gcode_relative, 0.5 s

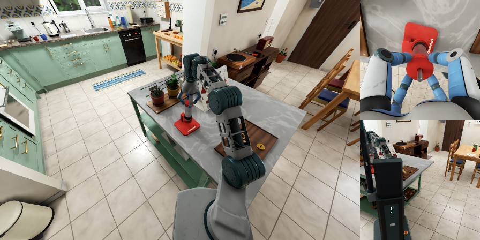R 651 171 246, 0 0 -100, -98 -18 0, 53, tips 0 -36 157, 36 0 157, 0 36 157, -36 0 157. Base. Camera 19 170 753, 67 7 -74, 10 -100 0

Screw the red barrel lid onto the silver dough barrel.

G91 G1 X-0.2 Y0.2 Z-0.6 A0.0 B0.0 C-32.1 S38.4
